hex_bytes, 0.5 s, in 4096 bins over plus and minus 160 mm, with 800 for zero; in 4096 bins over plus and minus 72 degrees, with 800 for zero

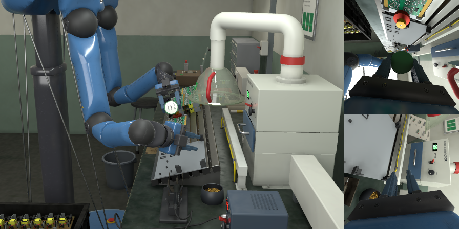R 69 447 1224, 69 36 63, 23 -93 28, 28. L -2 411 1519, 14 48 -86, 97 -25 2, 52. Base. Camera 608, 0 28 96, 100 0 0

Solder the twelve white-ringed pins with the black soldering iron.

5104004488AA7D89DAB46800800800800800800AE4800800800
